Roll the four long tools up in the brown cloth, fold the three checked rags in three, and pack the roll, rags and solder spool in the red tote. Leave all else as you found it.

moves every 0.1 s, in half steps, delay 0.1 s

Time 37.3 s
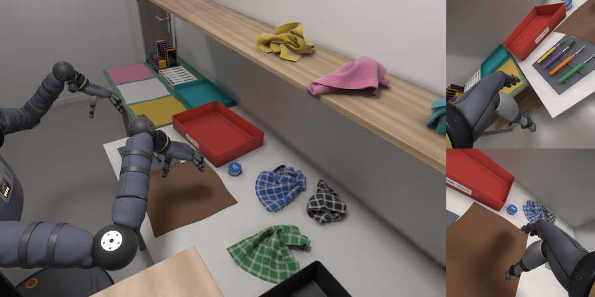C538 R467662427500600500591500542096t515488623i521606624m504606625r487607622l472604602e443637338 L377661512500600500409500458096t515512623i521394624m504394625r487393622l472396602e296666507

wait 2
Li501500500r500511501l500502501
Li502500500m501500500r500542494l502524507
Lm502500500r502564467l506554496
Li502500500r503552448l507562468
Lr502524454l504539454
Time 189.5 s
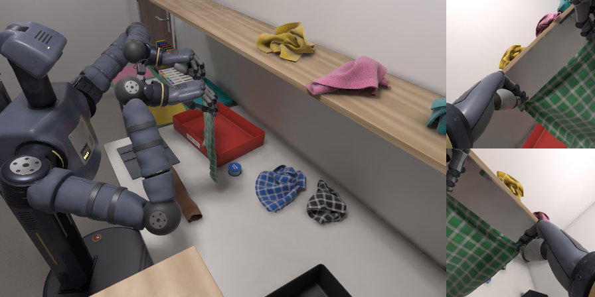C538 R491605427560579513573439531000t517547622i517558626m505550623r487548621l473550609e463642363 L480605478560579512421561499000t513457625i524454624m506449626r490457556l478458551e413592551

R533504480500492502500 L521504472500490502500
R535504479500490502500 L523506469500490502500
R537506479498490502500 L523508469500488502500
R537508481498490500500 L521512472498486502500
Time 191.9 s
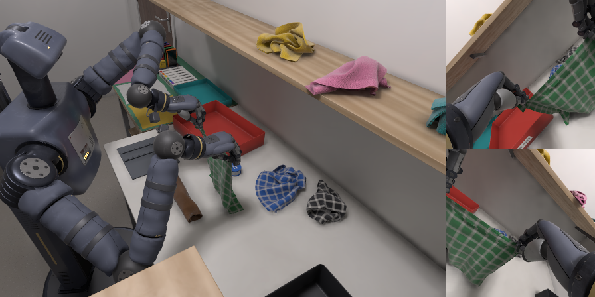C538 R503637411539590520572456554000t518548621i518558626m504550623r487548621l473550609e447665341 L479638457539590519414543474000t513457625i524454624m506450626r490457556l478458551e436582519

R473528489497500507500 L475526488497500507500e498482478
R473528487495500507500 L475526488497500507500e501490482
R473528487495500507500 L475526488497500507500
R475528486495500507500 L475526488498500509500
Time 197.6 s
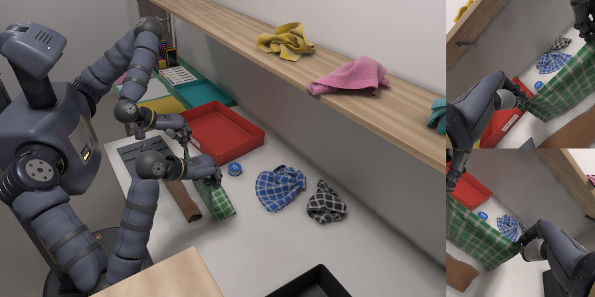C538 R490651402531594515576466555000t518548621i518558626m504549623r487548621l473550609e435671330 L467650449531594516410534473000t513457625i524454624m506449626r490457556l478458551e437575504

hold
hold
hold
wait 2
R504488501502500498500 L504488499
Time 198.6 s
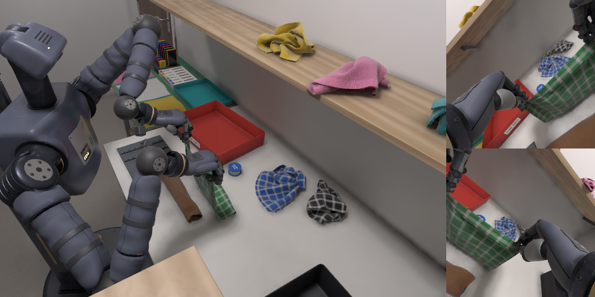C538 R492645403533593517575464555000t518548621i518558626m504549623r487548621l473550609e438669332 L469645449533593517411537473000t513457625i524454624m506450626r490457556l478458551e435573506

R530442509506500489500 L530440509506500489500e472474513
R532442510506500489500 L535440512506500489500e476480515
R535442512504500491500 L535442512504500491500e479486516
R537442511504500491500 L537444511504500491500
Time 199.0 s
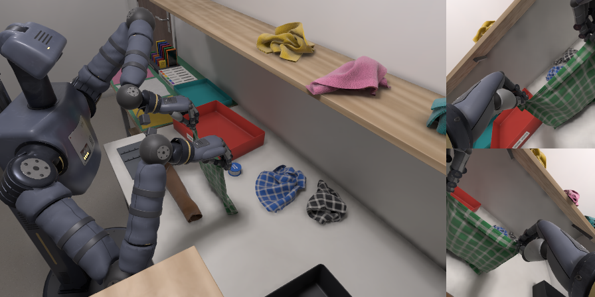C538 R499633405540589520572455553000t518548621i518558626m504549623r487548621l473550609e445663335 L476632451540589520414545475000t513457625i524454624m506450626r490457556l478458551e429569509

R541446511504500491500 L541446511504500491500
R546454516504500491500 L545454514504500491500
R552464519504500491500 L553464521502500491500
R555478522 L555478524e497504515
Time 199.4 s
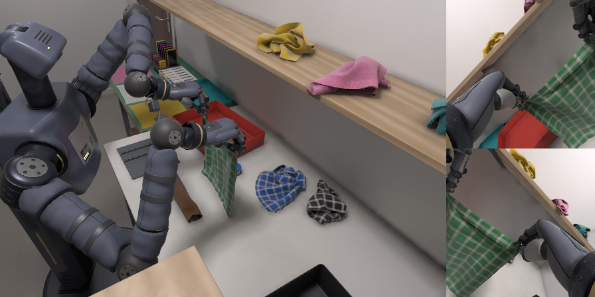C538 R508621408546586523569449552000t518548622i518558626m504549623r487548621l473550609e451657341 L485621454546586523417551476000t513457625i524454624m506450626r490457556l478458551e426567512

R553488525 L553488525502500498500
R545494522502500498500 L545492522
R538496517 L536496518502500498500
R529498511 L527500511
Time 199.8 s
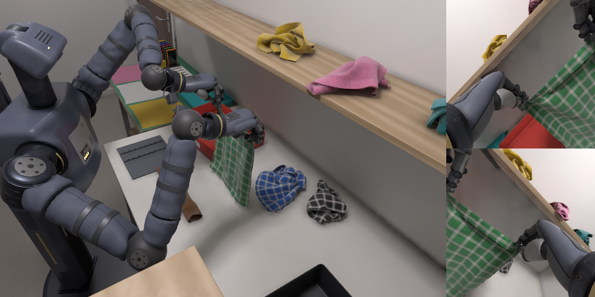C538 R520617413548585524568447551000t518548622i518558626m504549623r487548621l473550609e456653347 L497617459548585524418553477000t513457625i524454624m506450626r490457556l478458551e426569515

R518498509 L520500508500500498500
R509500504
R502500502500502498500
hold
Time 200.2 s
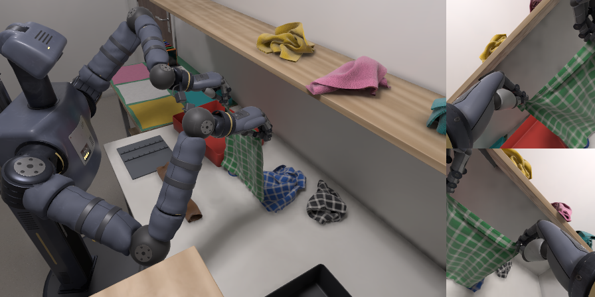C538 R525617415548584525567447551000t518547622i518558626m504549623r487548621l473550609e457652350 L501617461548584524419554477000t513457625i524454624m506450626r490457556l478458551e427570517

hold
hold
R426518461498500502500 L426518463498500502500e494482477
R354544428497500507500 L356544427495500507500e496470446
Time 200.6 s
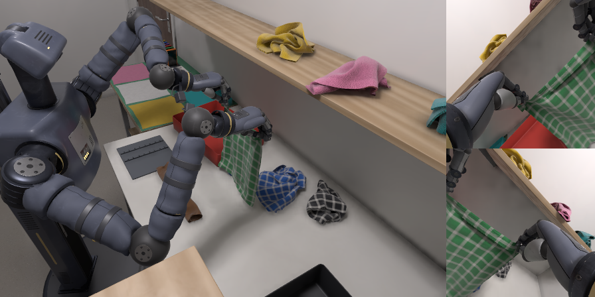C538 R524617415549584524567446551000t518547622i518558626m504549623r487548621l473550609e457652350 L501617461549584524419554477000t513457625i524454624m506450626r490457556l478458551e427570517

R344586419494500513500e416572410 L344584417494500513500e519488427
R376624434492498520500e404576422 L374622434493500518500e542516423
R433628468488498525500e423558449 L433628468490500524500e549538448
R478604492486500525500 L478606492488498525500
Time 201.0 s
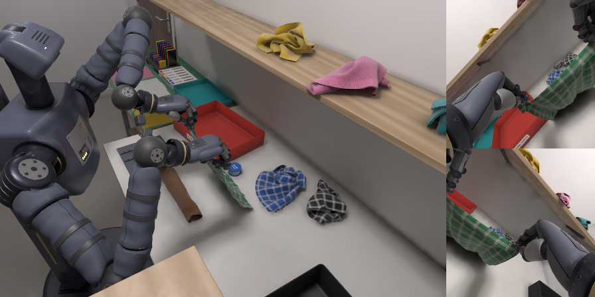C538 R494635399542588521571454553000t518548622i518558626m504549623r487548621l473550609e440666331 L471635445542589520415546475000t513457625i524454624m506450626r490457556l478458551e431569503

R494558503491500518500 L494560503491498516500
R496518501 L496518501497500507500
hold
hold
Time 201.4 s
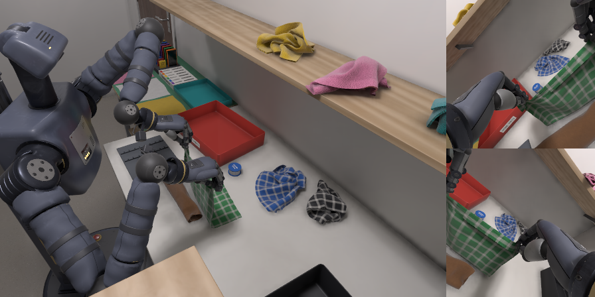C538 R491649398531594515576466555000t518548621i518558626m504549623r487548621l473550609e434671328 L468649445531594515410534472000t513457625i524454624m506449626r490457556l478458551e437575501

hold
hold
L500500502
R500500500
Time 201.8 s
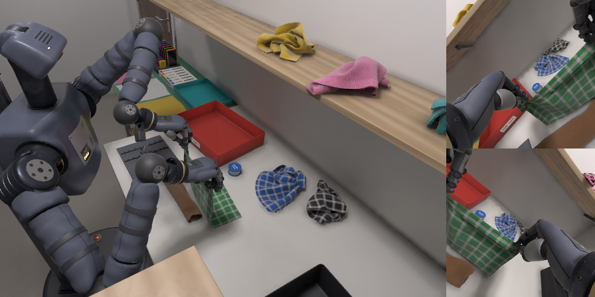C538 R491649398530594515576466555000t518548621i518558626m504549623r487548621l473550609e434671328 L468649444530594515410534472000t513457625i524454624m506449626r490457556l478458551e437575501

hold
L500500502
hold
hold
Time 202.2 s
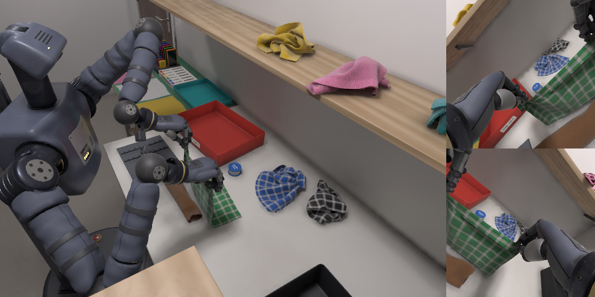C538 R491649398530594515576466555000t518548621i518558626m504549623r487548621l473550609e434671328 L468649445531594515410534472000t513457625i524454624m506449626r490457556l478458551e437575501

hold
R503504504 L505504503500502500500
R507510507500504500500 L510508508
R510516510498506500500 L515512514498504500500
R512518512498506502500 L519514515498506502500
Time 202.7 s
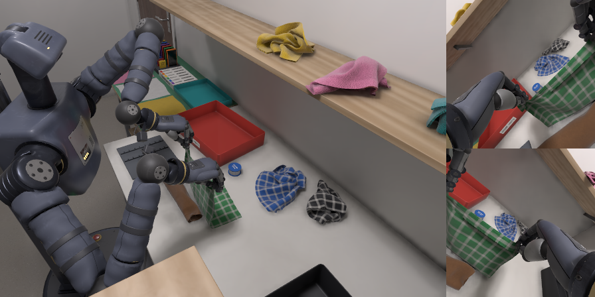C538 R492651399531594515577466554000t518548621i518558626m504549623r487548621l473550609e434671329 L470650446531594515410534474000t513457625i524454624m506449626r490457556l478458551e438576502

R519522513498506502500 L523518516500506502500
R523524512500508502500 L526520518500506500500
R523526512 L527522515498506500500
R523524512 L527522515
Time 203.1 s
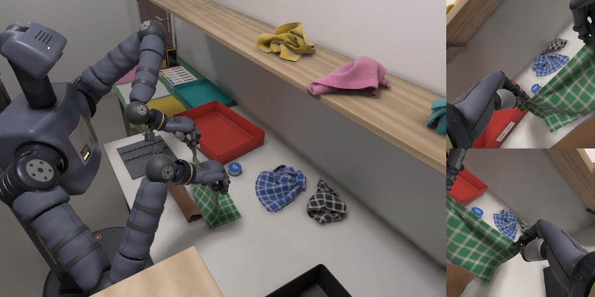C538 R496656402530595513580468550000t518548621i518558626m504549623r487548621l473550609e435673332 L475655449530594513408533478000t513457625i524454624m506449627r490457556l478458551e438579508

R525522512498500500500 L527524513e506512509
R526522509 L527524511500500502500
R526522509 L526524509
R524524510 L527524511
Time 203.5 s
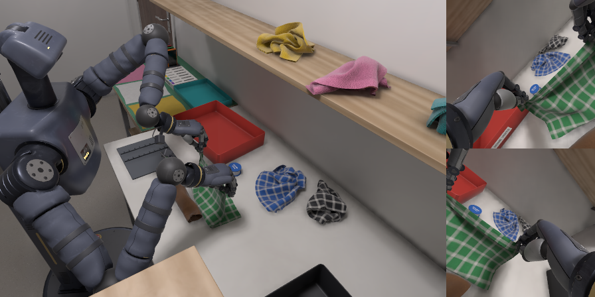C538 R502661404529595512581469550000t518548621i518558626m504549623r487548621l473550609e435675335 L481660452529595513408532478000t513457625i524454624m506449627r490457556l478458551e440582511

R524522510500500502500 L527526511498500500500
R524522510 L527526511498500502500
R527522511498500500500 L525524512
R525524512498500502500 L527524511
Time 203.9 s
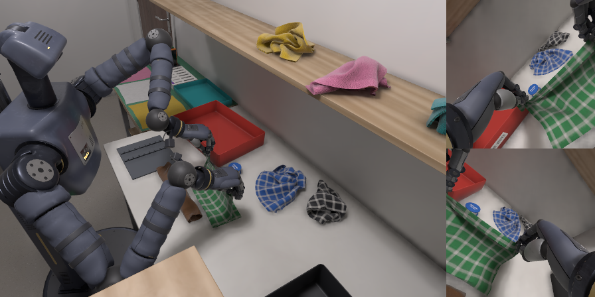C538 R508667406528595512581470551000t518548621i518558626m504549623r487548621l473550609e436676337 L487666454528595512407530478000t513457625i524454624m506449627r490457556l478458551e442587513

R524522510 L527526511498500502500e505514505
R524522510 L527524511
R522522510498500500500 L525522512498500502500
R522520508498500502500 L522520510
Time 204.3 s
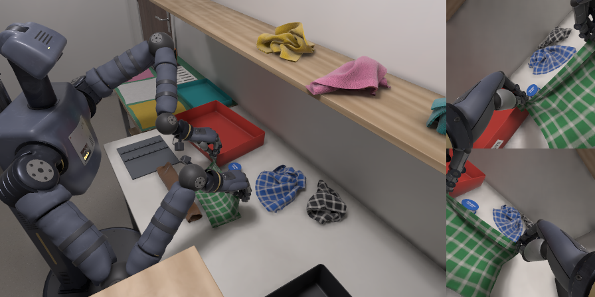C538 R513672409527596511581471551000t518548621i518558626m504549623r487548621l473550609e437677340 L493671457527596512407529478000t513457625i524454624m506449627r490457556l478458551e443591514

R518516507 L518518509
R513514506 L515516505
R511512504 L511512504498500502500
R509508502 L507506503
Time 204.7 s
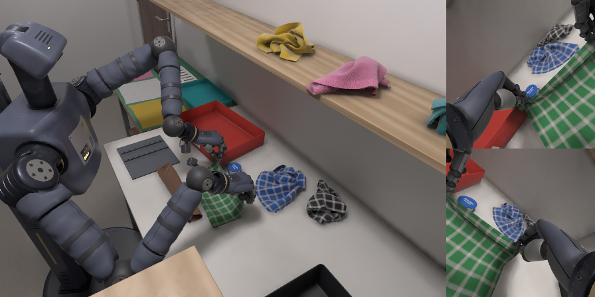C538 R517675410526596511581472551000t518548621i518558626m504549623r487548621l473550609e438678343 L497675458526596511407528478000t513457625i524454624m506449627r490457556l478458551e444594515

L504502501
R500500500
L500500500
hold
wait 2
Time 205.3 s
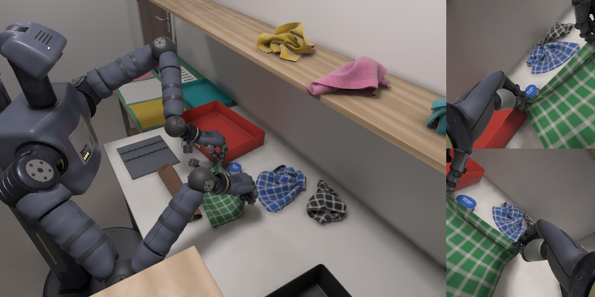C538 R518676411526596511581472551000t518548621i518558626m504549623r487548621l473550609e438678343 L498676459525596511406527478000t513457625i524454624m506449627r490457556l478458551e445595516

L498498500
R498500498 L498498498
hold
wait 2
R504498501498500502500 L505500503
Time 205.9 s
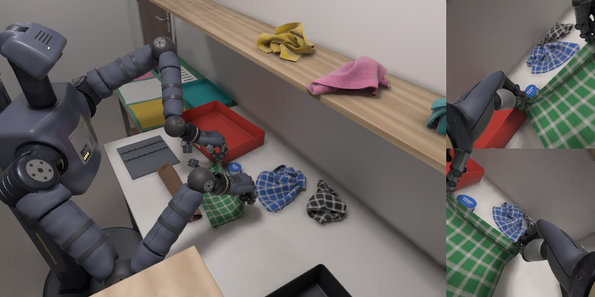C538 R517676410526596511581472551000t518548621i518558626m504549623r487548621l473550609e438678343 L497676459525596511406527477000t513457625i524454624m506449627r490457556l478458551e445595516

R507496503 L509498504
R509498504499500504500 L516498507
R509500504499500504500 L520498508500500502500e497496505
R500506500497500507500 L514502508499500504500e497496505
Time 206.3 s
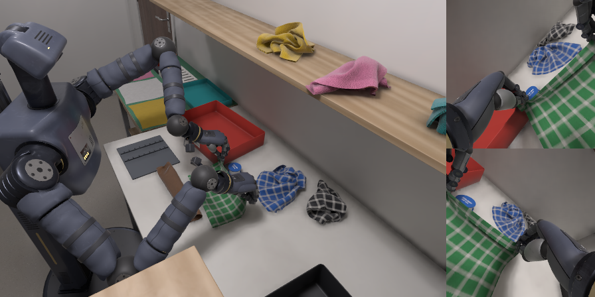C538 R519676411524597510582475551000t518548621i518558626m504549623r487548621l473550609e440677344 L500676460525596511406527478000t513457625i524454624m506449627r490457556l478458551e444595516

R491514496496500509500 L502506502495500507500
R485512495496500509500 L489510496496500509500
R482510493496500509500 L480512492496502509500
R480508492496500509500 L476512490496500509500
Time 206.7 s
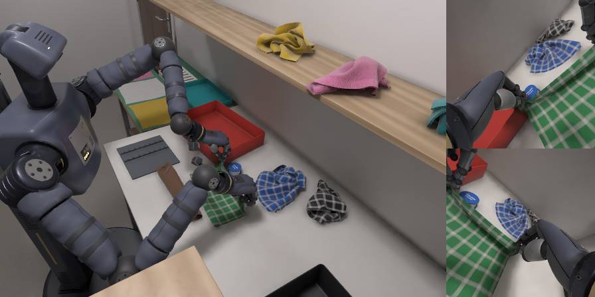C538 R517678410517598507583481552000t518548621i519558626m504549623r487548621l473550609e440676344 L500677460520598508405521477000t513457625i524454624m506449627r490457556l478458551e444595517

R478508492496500509500 L474510491496500511500
R478510492498500509500 L473510489498500511500
R480510490498500509500 L473510489498500509500
R480510492496500509500 L473510489496500509500e500498500
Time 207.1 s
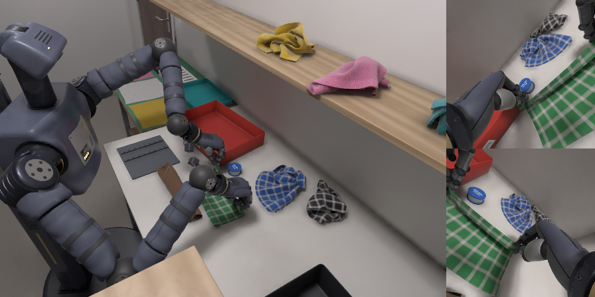C538 R512680408511599505584488552000t518548621i519558626m504549623r487548621l473550609e440676343 L494680457512599506404513477000t513457625i524454624m506449627r490457556l478458551e444596517

R482512493496500509500 L476512490494500511500e500498500
R482512493496500509500 L478514492496500511500
R484512493496500509500 L480514492498500509500
R489510496497500507500 L484512493497500507500
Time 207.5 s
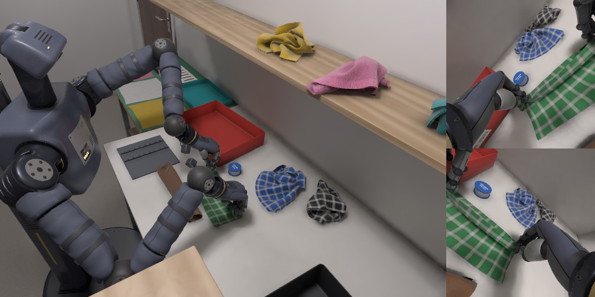C538 R507683406504600502585495553000t518548621i519558626m504549623r487548621l473550609e439676342 L488683455505600502403505476000t513457625i524454624m506449627r490457556l478458551e445597517

R491508496499500506500 L489510494497500507500
R491506498499500504500 L491508498497500507500
R495506497 L493506497
R498504498498500502500 L496504499
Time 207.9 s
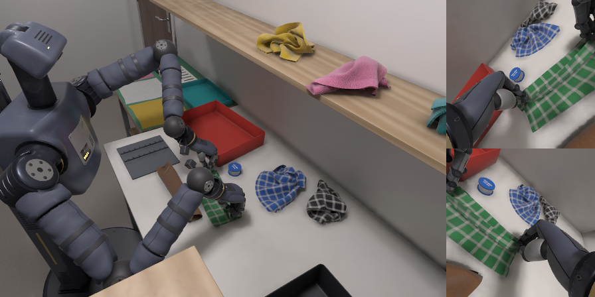C538 R505685406501600500585499553000t518548621i519558626m504549623r487548621l473550609e438676341 L486685454500600500403500476000t513457625i524454624m506449627r490457556l478458551e445598517

hold
hold
R500498500 L500498502498500502500
R500498500498500502500 L500498502497500505500
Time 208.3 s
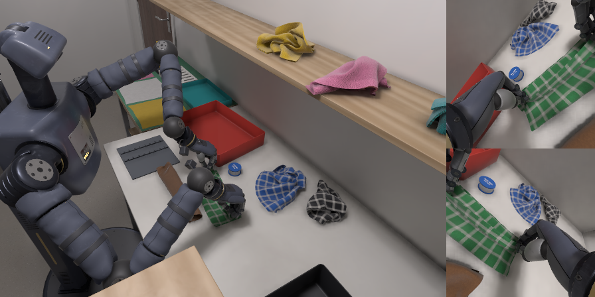C538 R505685405500600500585500553000t518548621i519558626m504549623r487548621l473550609e438676341 L485685454500600500403500476000t513457625i524454624m506449627r490457556l478458551e445598517

R500498500497500507500 L500498500497500507500
R500498500496500509500 L500498500498500509500
R500498498496500511500 L500498500496500509500
R498498498496500511500 L498498500494500511500
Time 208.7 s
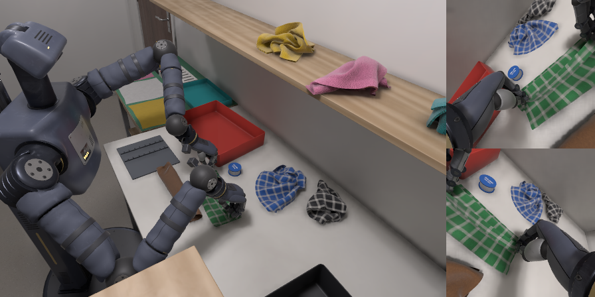C538 R505685405494600498585506552000t518548621i519558626m504549623r487548621l473550609e440675342 L485685453495600498403494476000t513457625i524454624m506449627r490457556l478458551e445599518

R498498498496500511500 L496500501494500511500
R496500499494500511500 L496500501496500511500
R495500497494500511500 L496498501496500511500
R495500497496500511500 L496498499494500511500
